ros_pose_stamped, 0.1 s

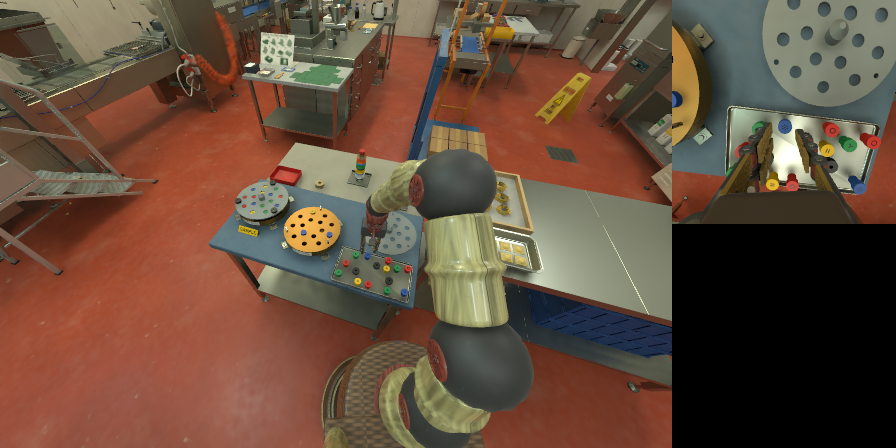R 557 35 941, 1 0 -100, -17 -98 -1, 36. Camera 52 189 1761, 62 -2 -79, -2 -100 0
pose: {position: {x: 0.5568, y: 0.0351, z: 0.9407}, orientation: {x: -0.996, y: 0.087, z: -0.006, w: 0.003}}
gripper: {position: 0.0361}

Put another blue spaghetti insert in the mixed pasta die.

pose: {position: {x: 0.5562, y: 0.0334, z: 0.9344}, orientation: {x: -0.996, y: 0.086, z: -0.005, w: 0.000}}
